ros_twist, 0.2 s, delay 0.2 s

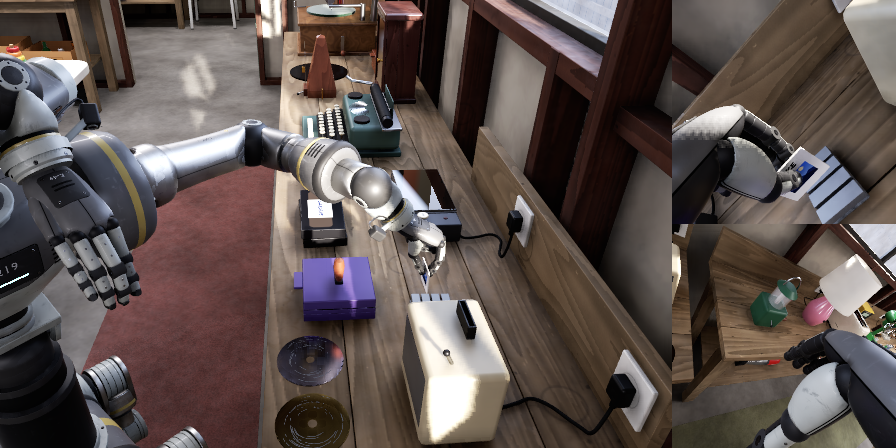R 430 42 1241, 0 0 -100, 100 0 0, 81, tips 13 -10 103, 18 89 104, 3 90 105, -11 90 102, -24 88 86. L 508 590 964, 7 6 -100, -79 -61 -9, 0, tips 13 -32 104, 19 -44 104, 5 -41 105, -8 -34 49, -18 -33 44. Camera 917 -144 1601, -55 63 -55, 75 66 1

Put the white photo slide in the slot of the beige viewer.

right_twist: {linear: {x: 0.000, y: 0.000, z: 0.000}, angular: {x: 0.00, y: 0.00, z: 0.00}}
right_gripper: {position: 0.081}
right_thumb: {thumb_x: 0.000, thumb_y: 0.000, thumb_z: 0.000}
right_index: {index_x: 0.000, index_y: 0.000, index_z: 0.000}
right_middle: {middle_x: 0.000, middle_y: 0.000, middle_z: 0.000}
right_ring: {ring_x: 0.000, ring_y: 0.000, ring_z: 0.000}
right_little: {little_x: 0.000, little_y: 0.000, little_z: 0.000}
left_twist: {linear: {x: 0.000, y: 0.000, z: 0.200}, angular: {x: 0.00, y: 0.00, z: 0.00}}
left_gripper: {position: 0.000}
left_thumb: {thumb_x: 0.000, thumb_y: 0.000, thumb_z: 0.000}
left_index: {index_x: 0.000, index_y: 0.000, index_z: 0.000}
left_middle: {middle_x: 0.000, middle_y: 0.000, middle_z: 0.000}
left_ring: {ring_x: -0.005, ring_y: -0.008, ring_z: -0.007}
left_little: {little_x: -0.002, little_y: -0.006, little_z: -0.005}
